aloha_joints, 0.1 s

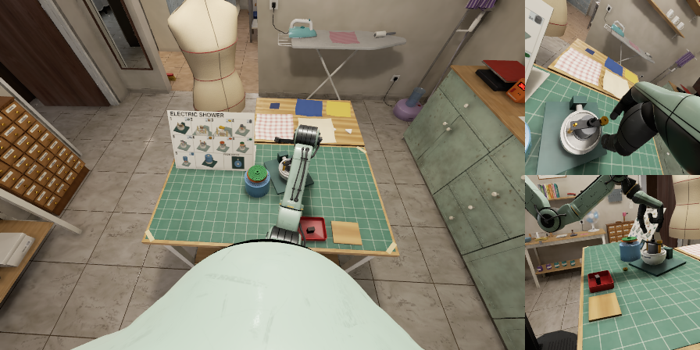R joints 13 25 95 -3 -84 4, 712 -134 1055, 0 0 -100, 95 -31 0, 21, tips 19 29 148, 20 85 150, 8 53 87, -13 49 77. Torso joints 780. Camera 103 3 1750, 58 3 -81, 5 -100 0
[0.221, 0.443, 1.663, -0.057, -1.461, 0.077, 0.18, 0.019, 0.029, 0.148, 0.020, 0.085, 0.150, 0.008, 0.053, 0.087, -0.013, 0.049, 0.077, 0.780]

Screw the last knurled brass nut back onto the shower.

[0.260, 0.384, 1.759, 0.066, -1.504, -0.094, 0.18, 0.019, 0.029, 0.148, 0.020, 0.084, 0.150, 0.008, 0.053, 0.089, -0.013, 0.048, 0.079, 0.780]
